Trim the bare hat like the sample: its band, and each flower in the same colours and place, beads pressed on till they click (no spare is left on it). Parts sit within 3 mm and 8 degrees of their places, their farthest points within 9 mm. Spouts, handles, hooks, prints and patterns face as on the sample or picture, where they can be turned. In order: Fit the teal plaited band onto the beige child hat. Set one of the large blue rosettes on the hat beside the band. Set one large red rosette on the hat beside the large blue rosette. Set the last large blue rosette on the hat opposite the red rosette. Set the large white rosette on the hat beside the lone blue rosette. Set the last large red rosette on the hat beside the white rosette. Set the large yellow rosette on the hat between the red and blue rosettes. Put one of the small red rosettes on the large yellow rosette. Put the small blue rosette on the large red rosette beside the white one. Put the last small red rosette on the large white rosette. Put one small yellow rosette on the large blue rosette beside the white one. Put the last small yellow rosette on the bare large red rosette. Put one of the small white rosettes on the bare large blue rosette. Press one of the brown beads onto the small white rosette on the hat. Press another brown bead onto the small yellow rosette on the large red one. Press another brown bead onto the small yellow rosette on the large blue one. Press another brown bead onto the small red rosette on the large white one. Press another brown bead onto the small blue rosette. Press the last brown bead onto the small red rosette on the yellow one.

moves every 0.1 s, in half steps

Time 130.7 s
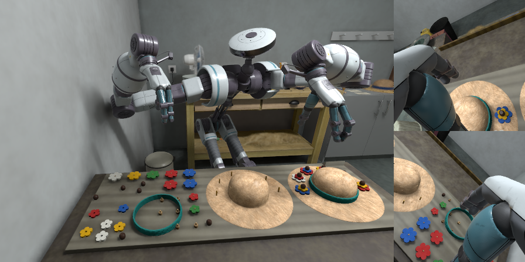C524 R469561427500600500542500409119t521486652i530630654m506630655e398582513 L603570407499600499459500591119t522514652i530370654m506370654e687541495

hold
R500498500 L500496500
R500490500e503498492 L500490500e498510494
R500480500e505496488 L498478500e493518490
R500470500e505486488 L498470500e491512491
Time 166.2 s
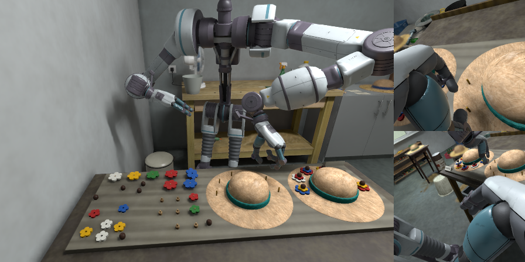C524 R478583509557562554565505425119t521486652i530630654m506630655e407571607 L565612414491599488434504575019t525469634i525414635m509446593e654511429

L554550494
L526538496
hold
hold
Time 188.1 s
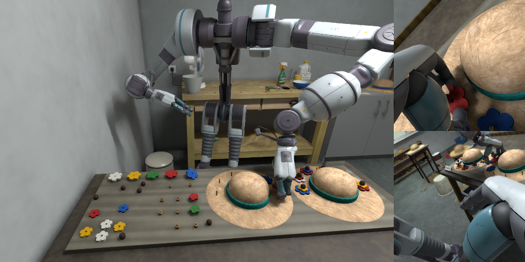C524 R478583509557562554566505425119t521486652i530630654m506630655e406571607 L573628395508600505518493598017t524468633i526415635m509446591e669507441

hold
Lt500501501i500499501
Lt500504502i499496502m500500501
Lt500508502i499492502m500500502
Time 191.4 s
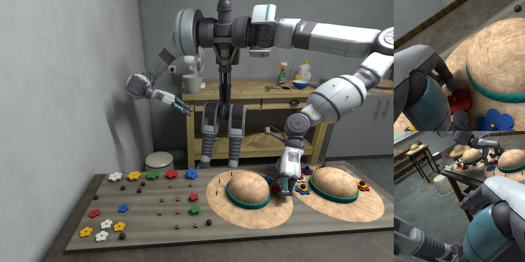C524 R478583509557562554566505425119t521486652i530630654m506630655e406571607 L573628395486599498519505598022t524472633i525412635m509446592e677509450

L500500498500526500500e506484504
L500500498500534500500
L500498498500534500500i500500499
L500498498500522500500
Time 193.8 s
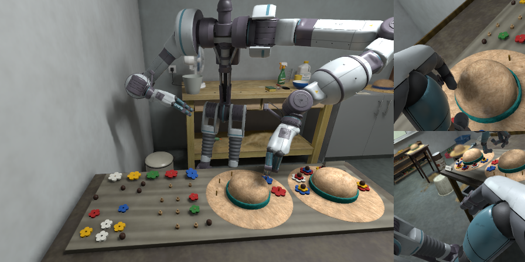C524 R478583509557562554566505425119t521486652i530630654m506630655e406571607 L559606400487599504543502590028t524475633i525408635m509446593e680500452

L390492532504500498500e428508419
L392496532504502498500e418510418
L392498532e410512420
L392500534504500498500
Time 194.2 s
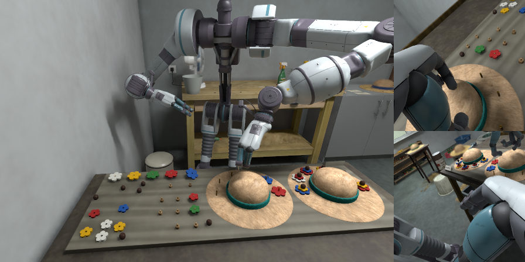C524 R478583509557562554566505425119t521486652i530630654m506630655e406571607 L540605405488599506543500590028t524475633i525408635m509446593e664502435

L390500534
L392504534504500498500e399522433
L392508532502502500500e393522440
L394516530502502500500e390524446
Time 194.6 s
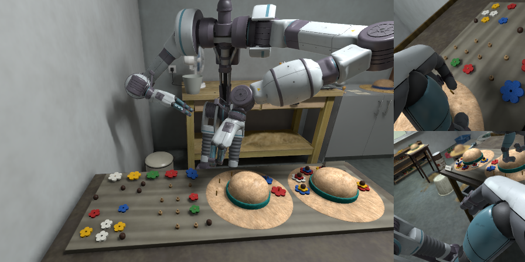C524 R478583509557562554566505425119t521486652i530630654m506630655e406571607 L518606413489599509543497590028t524475633i525408635m509446593e643506421

L400536529502502500500e392538456
L412554528504500500500e399548465
L441568520e426552481
L467566510502500500500
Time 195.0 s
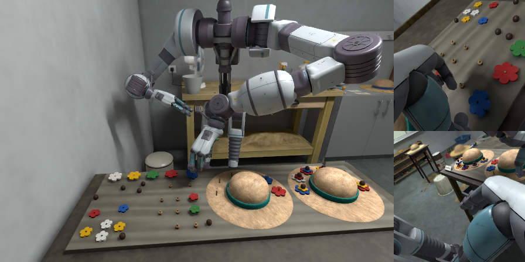C524 R478583509557562554566505425119t521486652i530630654m506630655e406571607 L499617418490599511543494590028t524475633i525408635m509446593e623515414

L488544503
hold
L502502498498500500500
L502500500
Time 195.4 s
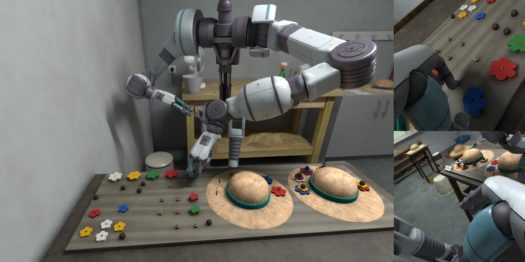C524 R478583509557562554566505425119t521486652i530630654m506630655e406571607 L498621419490599511543494590028t524475633i525408635m509446593e620519414

hold
L498500502
L486502507504498498500
L471502516510496495500
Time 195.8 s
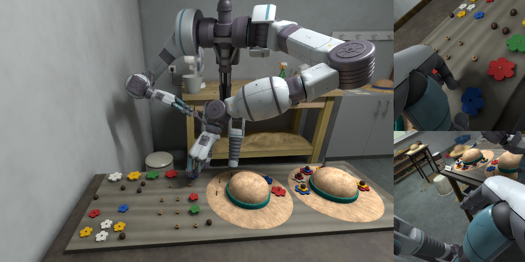C524 R478583509557562554566505425119t521486652i530630654m506630655e406571607 L498621419490599512543493590028t524475633i525408635m509446593e619519414

L458504523514494495500e445502486
L452508526514492495500
L461518519514494495500
L477528512512494495500
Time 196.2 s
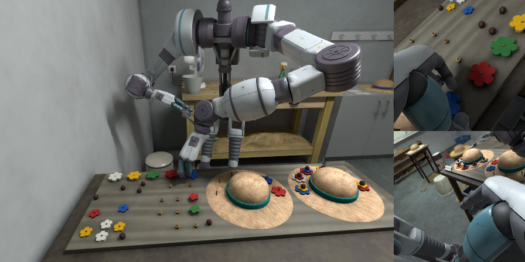C524 R478583509557562554566505425119t521486652i530630654m506630655e406571607 L488624424494597522538482591028t524475633i525408635m509446593e608521412

L492528505
L500522502
L506512502
L514506505e510496501
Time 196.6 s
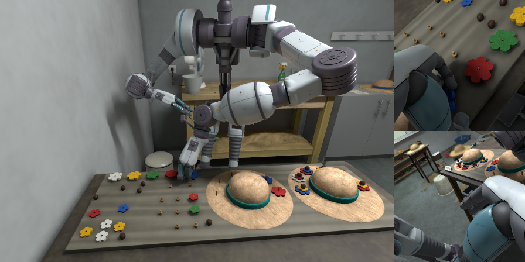C524 R478583509557562554566505425119t521486652i530630654m506630655e406571607 L488628425494597524537480591028t524475633i525408635m509446593e606524412

L527500510
L537498511
L541500515
L539500513
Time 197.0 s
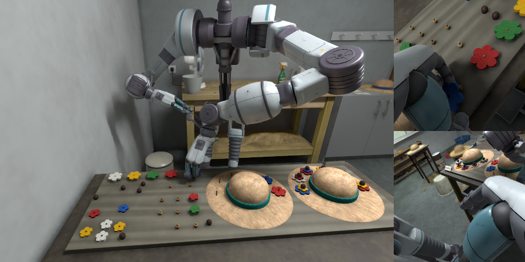C524 R478583509557562554566505425119t521486652i530630654m506630655e406571607 L495628427494597523537480591028t524475633i525408635m509446593e612523413

L523498508
L506494502
L498490500
L504486498
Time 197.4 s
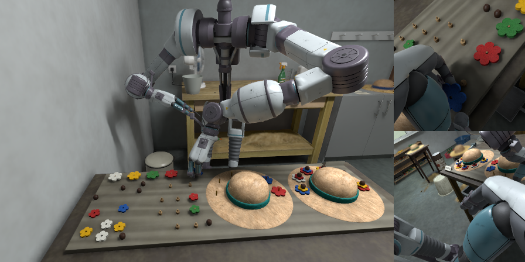C524 R478583509557562554566505425119t521486652i530630654m506630655e406571607 L498626428494597523537480591028t524475633i525408635m509446593e615523414

L521480486e522474500
L540476471e542466503
L551482462e553468508
L550494466e551480512
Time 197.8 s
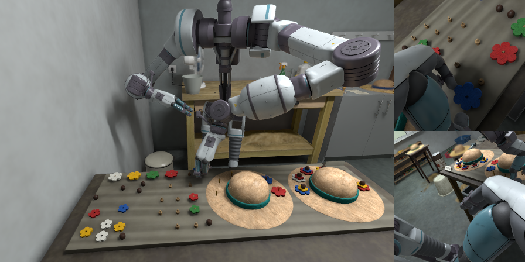C524 R478583509557562554566505425119t521486652i530630654m506630655e406571607 L504623424494597523537480591028t524475633i525408635m509446593e623518414

L530498476
hold
hold
hold
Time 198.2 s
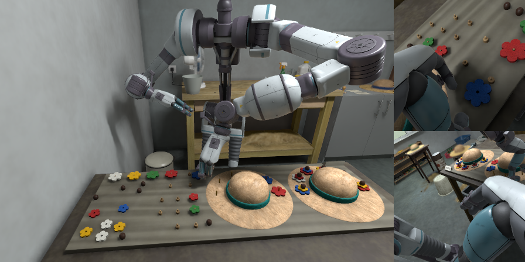C524 R478583509557562554566505425119t521486652i530630654m506630655e407571607 L508623421494597523537480591028t524475633i525408635m509446593e627516416

hold
hold
L486500503492492503500t500501500
L472500506482482505500
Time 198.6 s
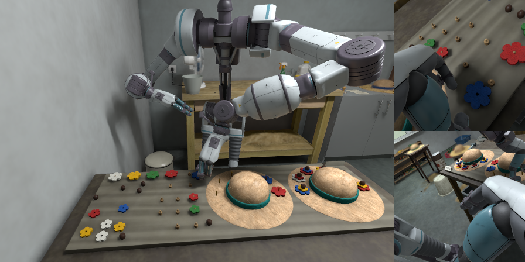C524 R478583509557562554566505425119t521486652i530630654m506630655e406571607 L507623421492598520534484593029t524476633i525408635m509446593e626517416

L461504509476476508500
L461506509475474508500e448554498
L469512508476476506500
L480520507478482504500
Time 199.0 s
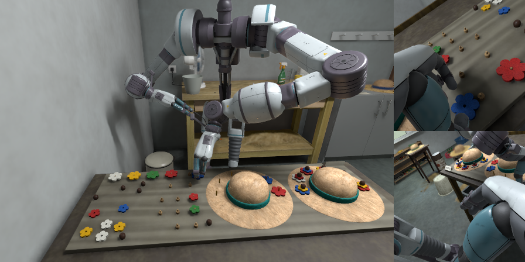C524 R478583509557562554566505425119t521486652i530630654m506630655e406571607 L500624421486599504519498598029t524476633i525408635m509446593e617527415

L492526503486490501500
L498526502494496500500
L502522498
L502520500
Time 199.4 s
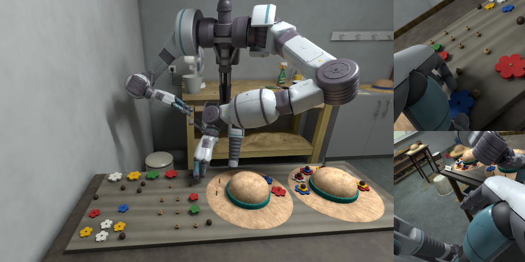C524 R478583509557562554566505425119t521486652i530630654m506630655e406571607 L499629421485599498515505599029t524476633i525408635m509446593e614533416

L500512500
hold
hold
Lt500497500i500503500
L500504500t500495500i500505500
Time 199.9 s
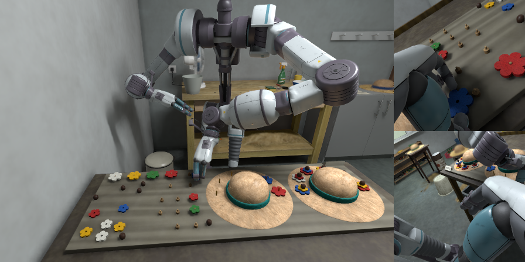C524 R478583509557562554566505425119t521486652i530630654m506630655e406571607 L499630421485599498515504599028t524476633i525408635m509446593e614534417

hold
Lt500500501i499500500
Lt500498500i500502499m500500498
Lm500501496
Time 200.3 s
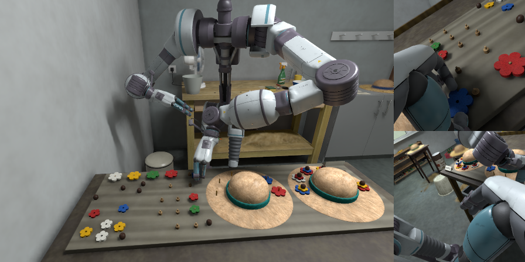C524 R478583510557562554566505425119t521486652i530630654m506630655e406571607 L499629422485599498515504599026t524475633i525410635m509446592e614534417

Lt501497499
Li500503500m500500496
Lm500500496
Lt500498500m500500496
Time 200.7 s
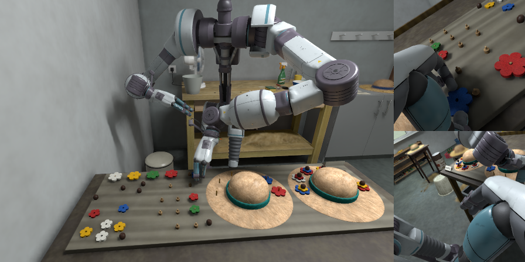C524 R478583509557562554566505425119t521486652i530630654m506630655e406571607 L499630421485599498515505599024t524473632i525411635m509446587e614534417

L500500502m500500497
L500494502e498490496
L500482502t500498500i501503499m500499498
L498466500t500497500
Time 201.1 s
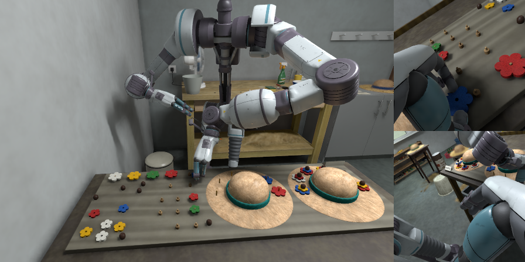C524 R478583509557562554566505425119t521486652i530630654m506630655e406571607 L499628421485599498515505599022t524472633i525413635m509446584e614533416

L500470500
L500484500i500502500
Lt500501500i500499501m500500510
L500500500t500499500i500501500m500500508
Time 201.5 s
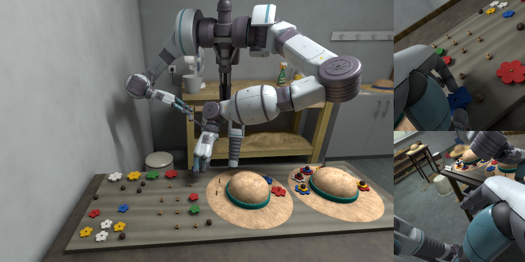C524 R478583509557562554566505425119t521486652i530630654m506630655e406571607 L499624422485599498515505599019t525470633i526415634m509446585e615531416

Lt500498500i500501500m500500503
L500486500500496500500t500498500m500500497
L502464500500488500500i500502500m500500496e494486494
L513452481500480500500e502478494
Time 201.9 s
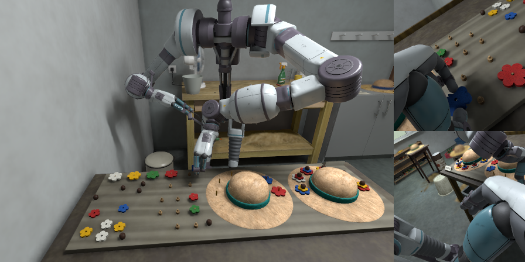C524 R478583509557562554566505425119t521486652i530630654m506630655e406571607 L499622422485599497513505599018t525469633i526416634m509446588e614530416

L531458452500472500500i500501500e520476497
L549474428502468500500m500500501e534482504
L558484416500464500500m500500502e539486507
L562492409500464498500e537488509
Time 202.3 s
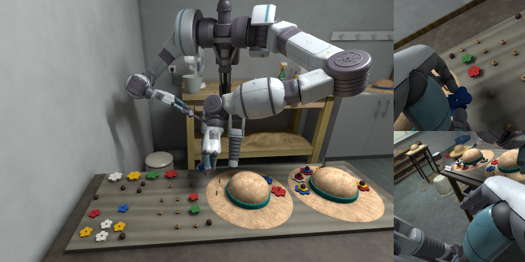C524 R478583509557562554566505425119t521486652i530630654m506630655e406571607 L508615409486599495490504599017t525468633i526416635m509446587e620526416

L560500409500464498500m500500502e531492508
L554506418500468500500e525496506
L545512433498472500500e518500505
L533510452498482500500m500500501
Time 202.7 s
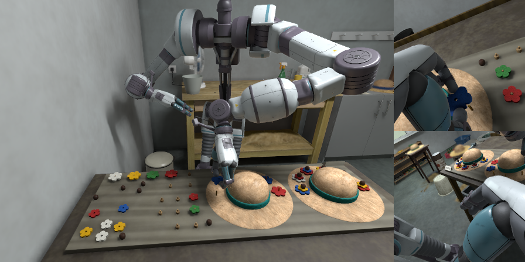C524 R478583509557562554566505425119t521486652i530630654m506630655e406571607 L519616392487599492467504594017t525468633i526416635m509446589e626525417

L514506477
Lm500500501
hold
hold
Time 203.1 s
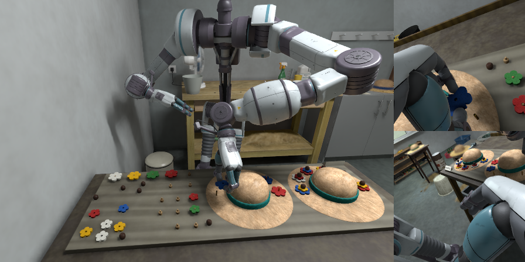C524 R478583509557562554566505425119t521486652i530630654m506630655e406571607 L521616389487599491464504593017t525468633i526416635m509446590e627525418

hold
L492508505502498500500
L485514509
L479518514502498498500
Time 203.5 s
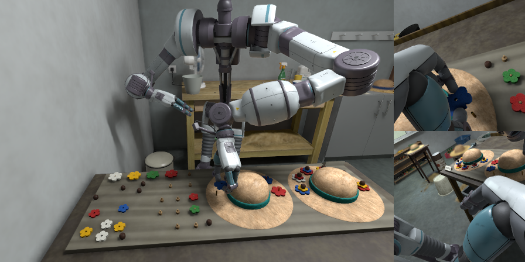C524 R478583509557562554566505425119t521486652i530630654m506630655e406571607 L519618390488599492463503593017t525468633i526416635m509446590e625526418

L479518514502498498500
L481518511504498500500
L485518509
L492516505e488506499
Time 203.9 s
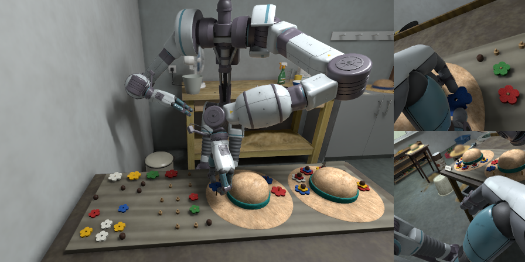C524 R478583509557562554566505425119t521486652i530630654m506630655e406571607 L515621392488599494462502593017t525468633i526416635m509446590e621529417

L498518502e492502499
L502514498
L504512498
L504508498
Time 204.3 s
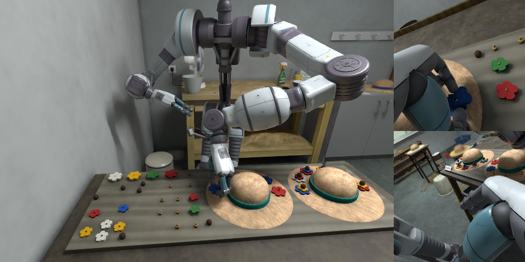C524 R478583509557562554566505425119t521486652i530630654m506630655e406571607 L515624392488599494462501593017t525468633i526416635m509446590e620530417

L502506498
L502504498
L502504498
L502504498
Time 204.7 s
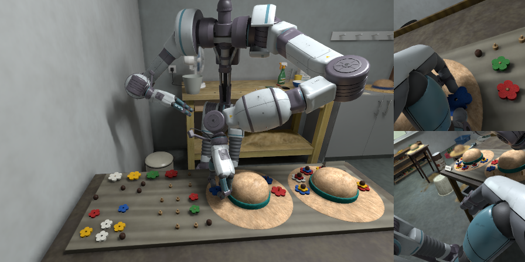C524 R478583509557562554566505425119t521486652i530630654m506630655e406571607 L516625392488599494462501593017t525468633i526416635m509446590e620530417

L502504498
L502504500
L500504500
hold
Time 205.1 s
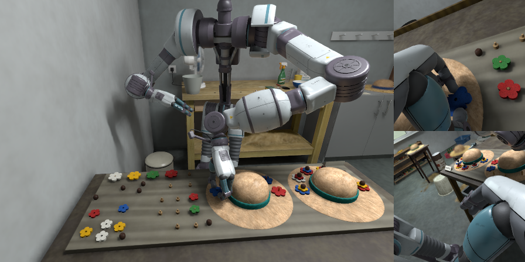C524 R478583509557562554566505425119t521486652i530630654m506630655e406571607 L516626392488599494462501593017t525468633i526416635m509446590e620531417

hold
hold
hold
hold
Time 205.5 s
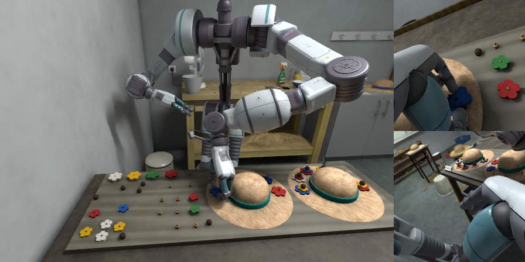C524 R478583509557562554566505425119t521486652i530630654m506630655e406571607 L516626392488599494462501593017t525468633i526416635m509446590e620531417

Lt500501500i500499500
hold
Lt500502500i500498500
Lt500502500i500498500
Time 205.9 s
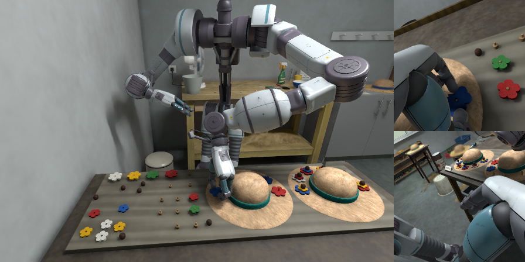C524 R478583509557562554566505425119t521486652i530630654m506630655e406571607 L516626392488599494462501593019t525470633i526415635m509446590e620531417

Lt500505500i499495500
Lt499508502i498492502m500500501
Lt499506503m500500502
Li499496502m500500502
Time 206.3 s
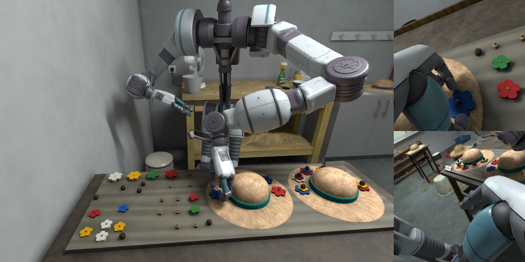C524 R478583509557562554566505425119t521486652i530630654m506630655e406571607 L516626392488599494462501593030t524477635i524407637m509446592e620531417

Lt500501501
Lm500500501
hold
hold
L500500500500512500500
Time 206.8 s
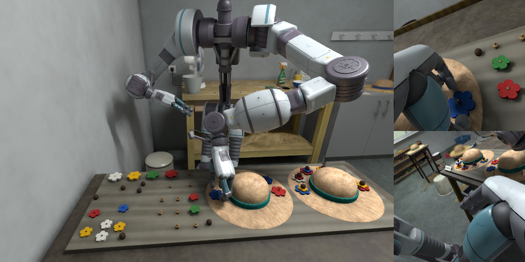C524 R478583509557562554566505425119t521486652i530630654m506630655e406571607 L516626392488599494463501593031t524478636i524406637m509446593e620531417

L500500500498524500500
L502500498496530500500
L502500498494528502500e526482502
L500500498496520502500
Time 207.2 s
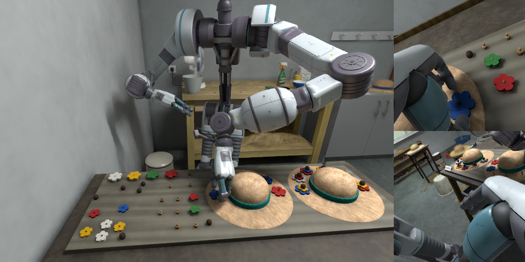C524 R478583509557562554566505425119t521486652i530630654m506630655e406571607 L516626391487599493480504598031t524478636i524406637m509446593e624528418

hold
hold
hold
L502506500t500498498i500502498
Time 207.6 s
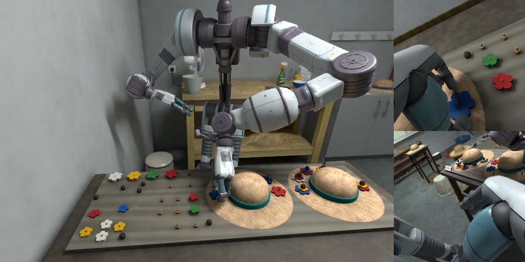C524 R478583509557562554566505425119t521486652i530630654m506630655e406571607 L516626391486599493484504599031t524478636i524406637m509446593e625528418

L502512500t500495498i501505498
L500512500t500495498
L498508500
Lt500502501
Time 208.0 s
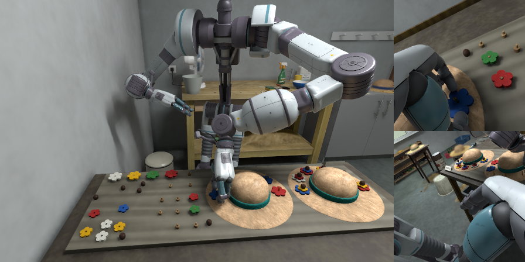C524 R478583509557562554566505425119t521486652i530630654m506630655e406571607 L516628391486599493484504599025t524474633i525411635m509446593e625529418

L500502500500498500500t500501501i500501499m500500498
L500502500500486500500m500500496
L500502502500476500500t500498499i500503500
L500500502500468500500m500500496e472516498
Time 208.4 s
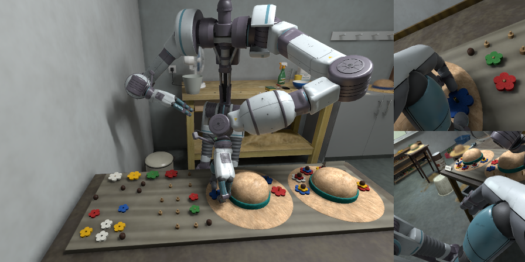C524 R478583509557562554566505425119t521486652i530630654m506630655e406571607 L516628391487599492473504596025t524474634i525412635m509446589e623531418

L500500500500468500500m500500497
L498500500500468498500t500498499i500503500m500500497
L500502502500470498500
L498500502500480498500
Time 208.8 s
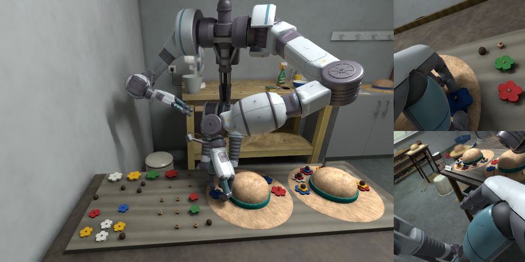C524 R478583509557562554566505425119t521486652i530630654m506630655e407571607 L516628392489599490453504588022t524472633i525414635m509446586e618534418

Lm500500501
Li500501500m500500502
L500500500500500500500
Lm500500502
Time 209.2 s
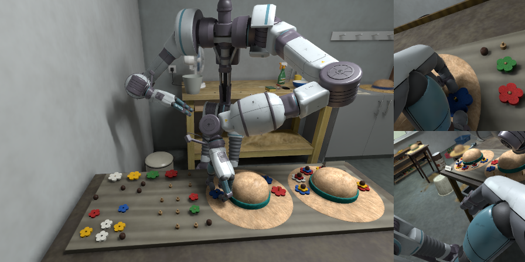C524 R478583509557562554566505425119t521486652i530630654m506630655e406571607 L516628391489599489451504587021t524472633i525415635m509446587e616535418

Lt500501500i500499500m500500502
Lt500502500i499495500m500500504
Lt500503500i499493500m500500504
Lt500503500
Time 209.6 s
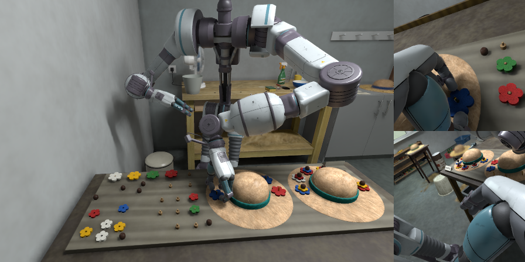C524 R478583509557562554566505425119t521486652i530630654m506630655e406571607 L516628391489599489451504587026t524475633i525409635m509446592e616535418

Lm500500502
hold
hold
L500480500e504486494
L494462502500502500500e503478492
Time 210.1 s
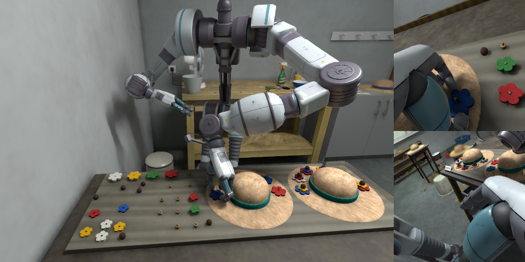C524 R478583509557562554566505425119t521486652i530630654m506630655e406571607 L516627392489599490451504587029t524476633i524408635m509446593e617535418

L467458508500510500500e485478489
L435470517502520500500e461488487
L405484523502526500500e437498483
L394494526500528500500e425502483
